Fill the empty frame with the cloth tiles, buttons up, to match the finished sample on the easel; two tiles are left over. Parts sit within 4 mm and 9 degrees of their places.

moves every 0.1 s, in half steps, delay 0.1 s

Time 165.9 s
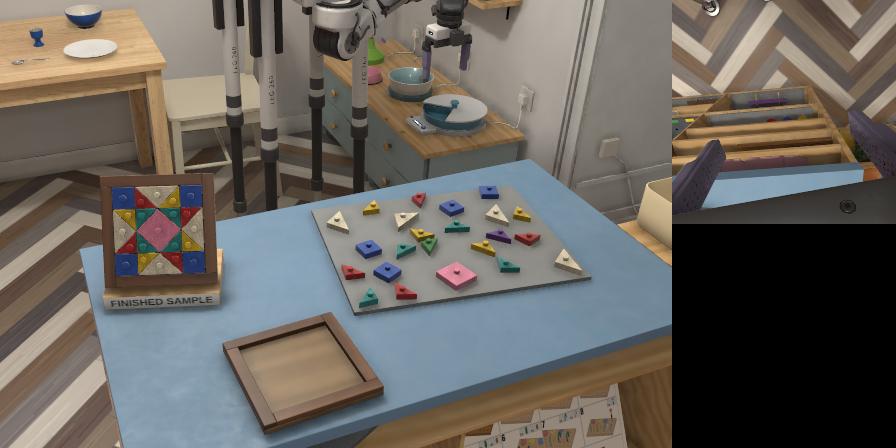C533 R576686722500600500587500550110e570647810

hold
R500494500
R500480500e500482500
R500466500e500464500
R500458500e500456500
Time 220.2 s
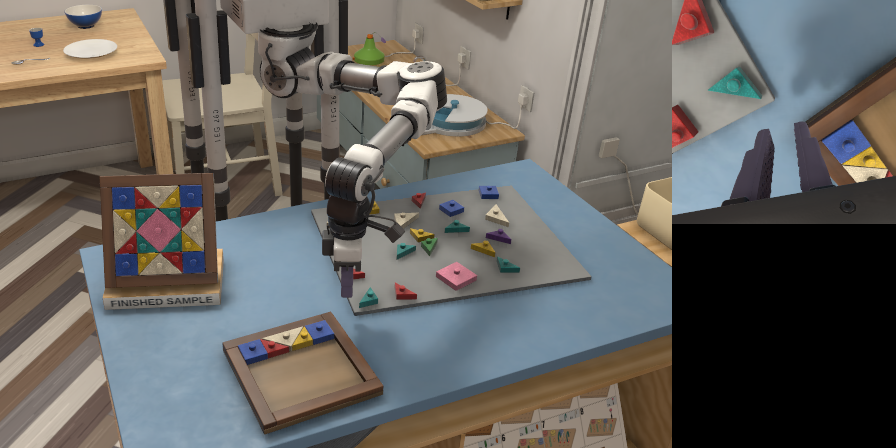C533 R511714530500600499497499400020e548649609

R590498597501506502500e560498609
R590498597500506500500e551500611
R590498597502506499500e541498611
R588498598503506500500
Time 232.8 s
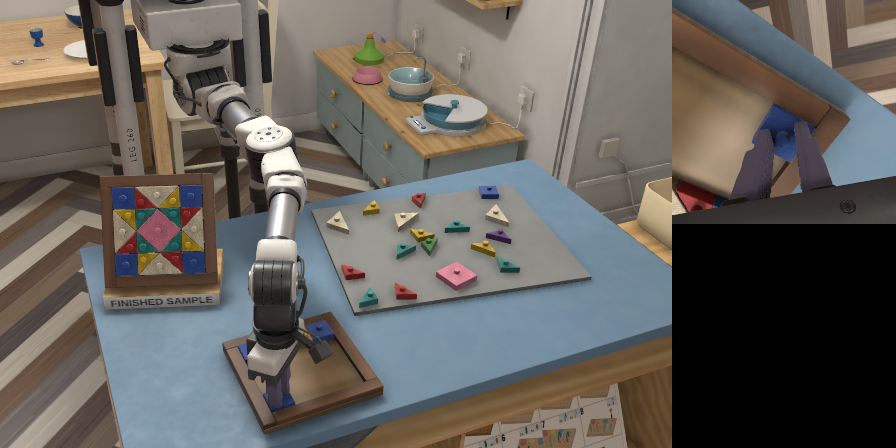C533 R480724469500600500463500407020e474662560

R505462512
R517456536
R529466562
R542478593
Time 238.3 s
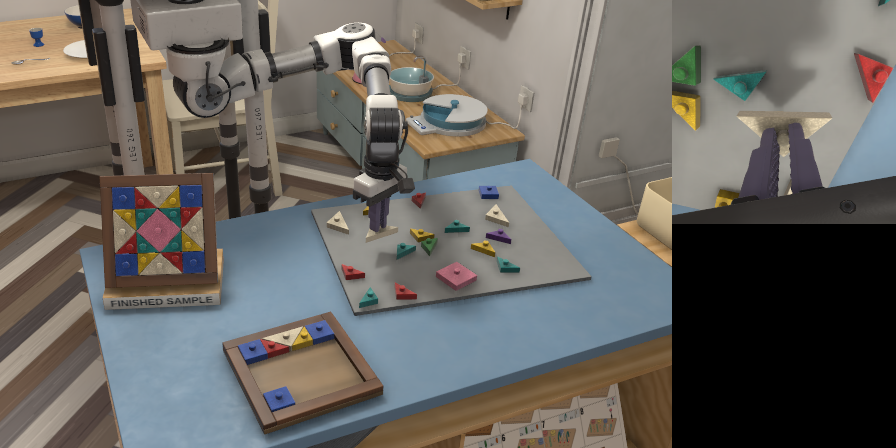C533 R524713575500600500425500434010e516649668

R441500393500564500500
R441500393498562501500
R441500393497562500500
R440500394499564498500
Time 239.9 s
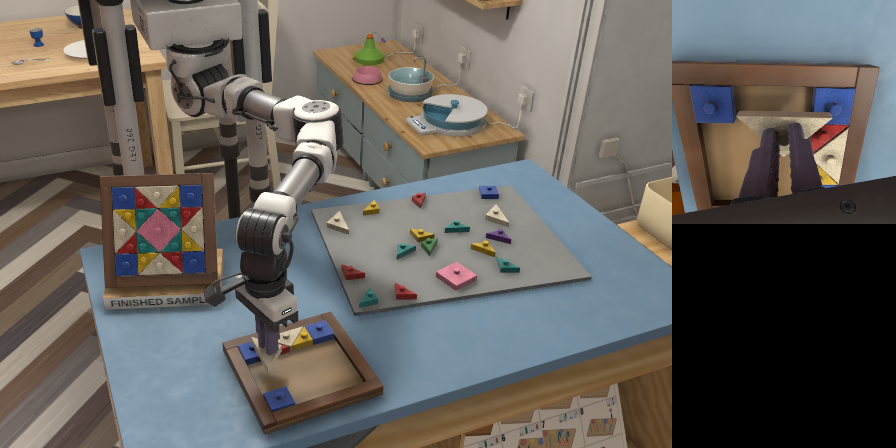C533 R474714486500600501438499578010e495656576

R497514487
R499512496
R500510500
hold
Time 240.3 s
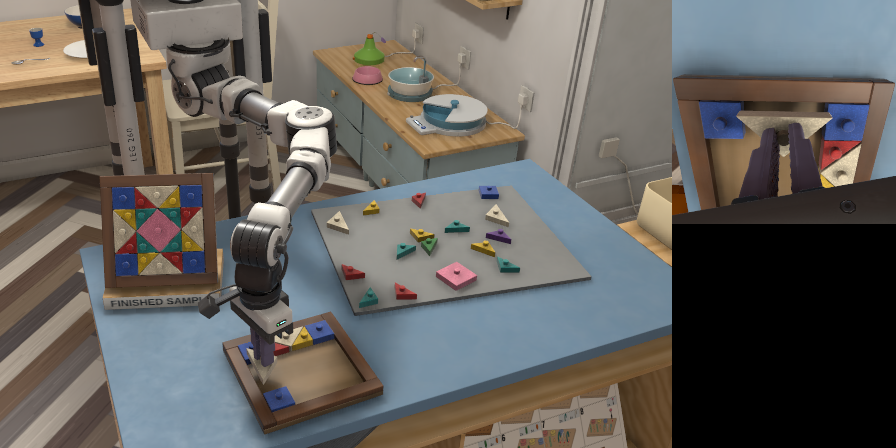C533 R473717484500600500437500578010e492657572

hold
R500500500
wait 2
R500510500
R499520498500502500500
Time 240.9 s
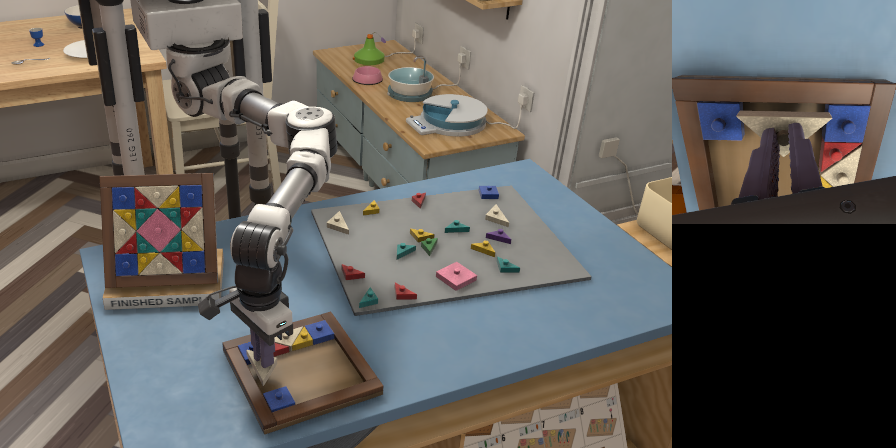C533 R473718484500600500437500578010e492658572

R499522498
R500518500
R499516498
R496514498
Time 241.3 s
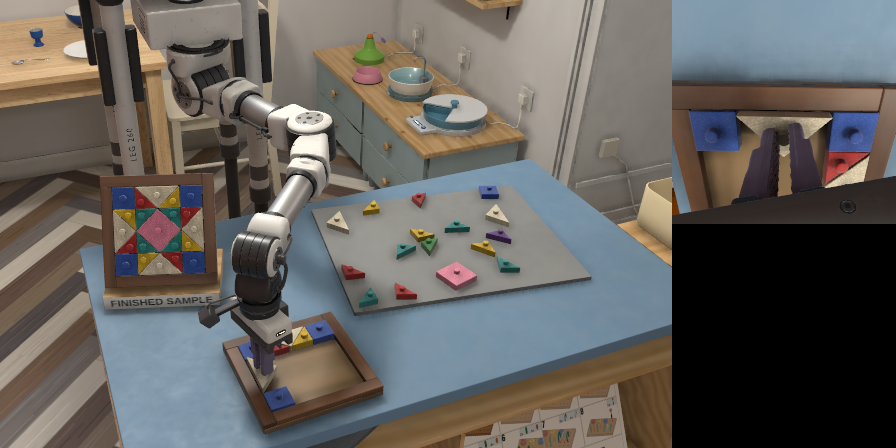C533 R473722484500600500438500578010e492660572

R496510498
R497506500500500500510
hold
hold
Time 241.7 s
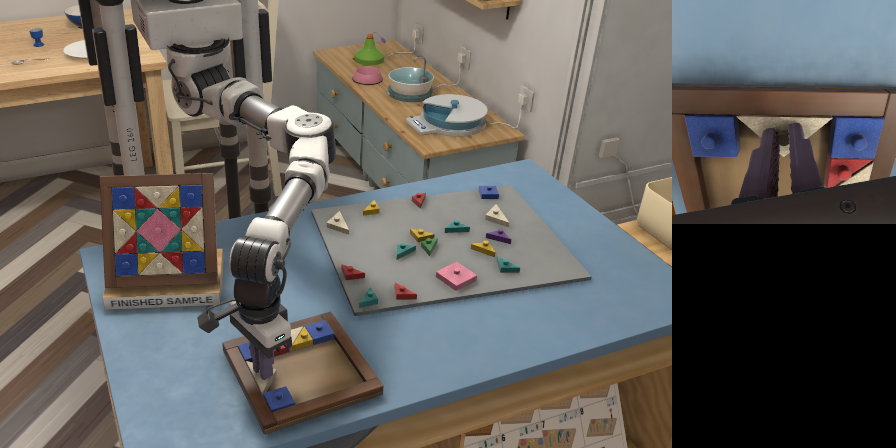C533 R473724484501600500438500578010e492661572

hold
hold
hold
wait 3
Re498476501
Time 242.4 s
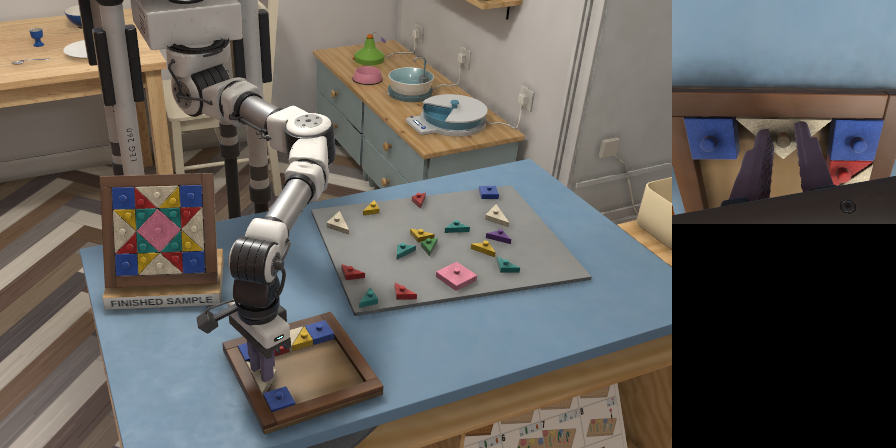C533 R472724484500600500438500578020e492661572

Re495460497
Re492458496
R503496500e492456499
R503478503
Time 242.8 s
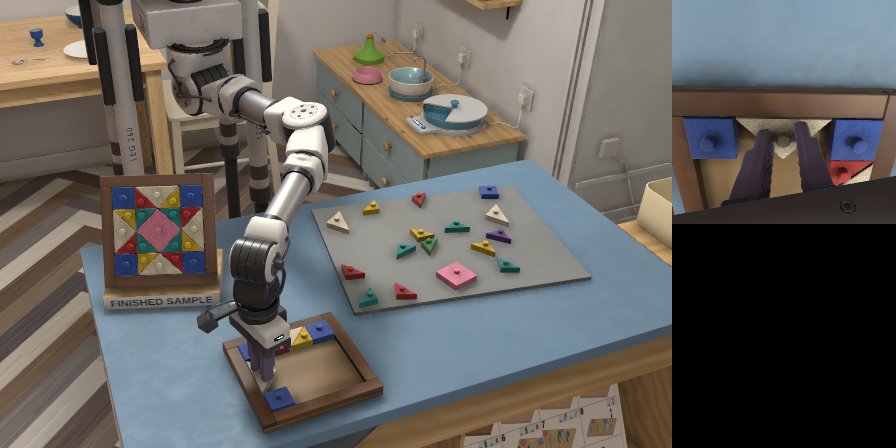C533 R472724484500600500438500578020e490652571

R505462512
R514460535
R526468562
R538478591
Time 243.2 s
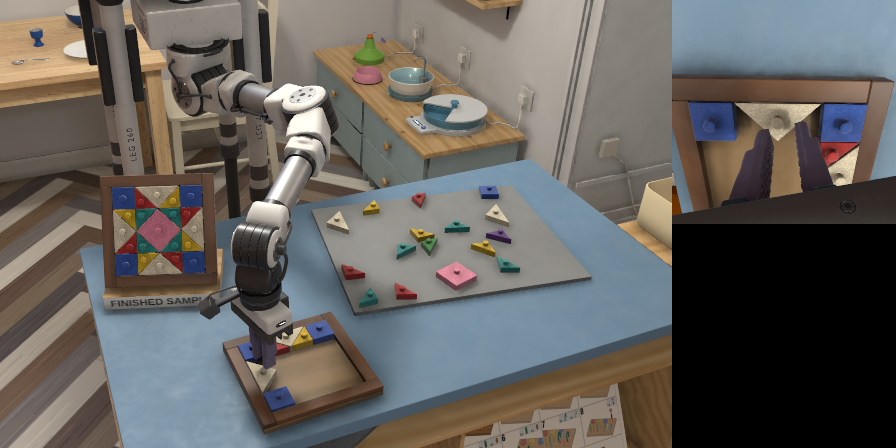C533 R474718487500600500438500578020e493647575

R544486612
R546492620
R549496623501502502500
R549498623
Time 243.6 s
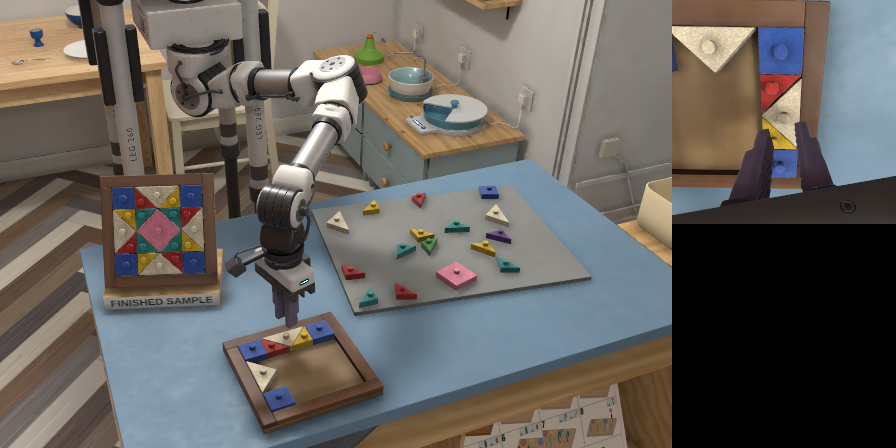C533 R483714510501600500438501578020e507639595

R549498623501502502500
R548498622
R548498622
R549498621501502502500e513498627
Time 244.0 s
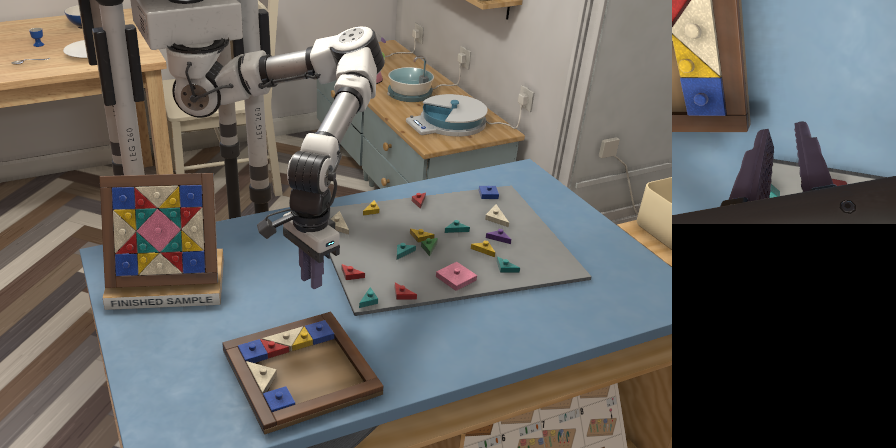C533 R493714536500600499439501579020e515634622

R550498622e504504630
R549500623
R549500623503502500500
R549498621
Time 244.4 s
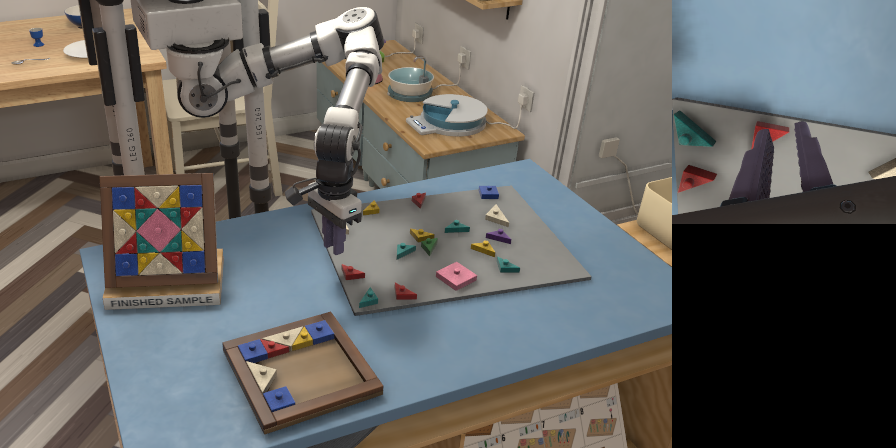C533 R504714563500600499440501580020e516634650

R549498621500502500500
R548500622
R546502620
R545504616
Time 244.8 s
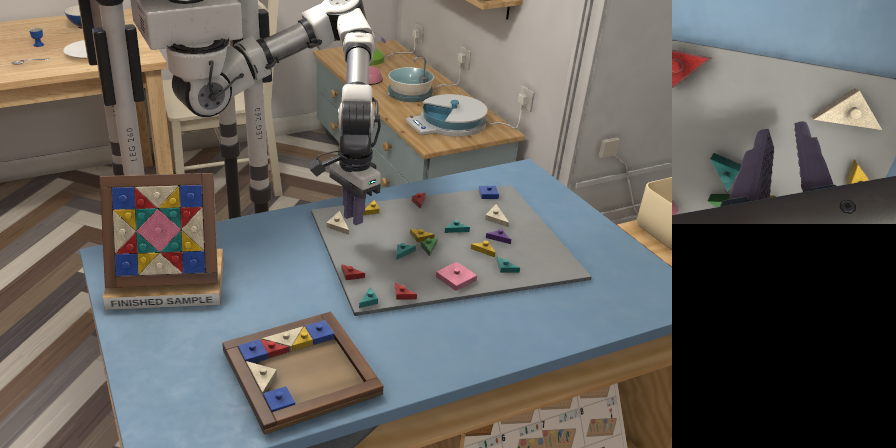C533 R516713593500600499441501581020e504633683

R545510609501502502500
R538516591
R528520571
R516524544e480500522
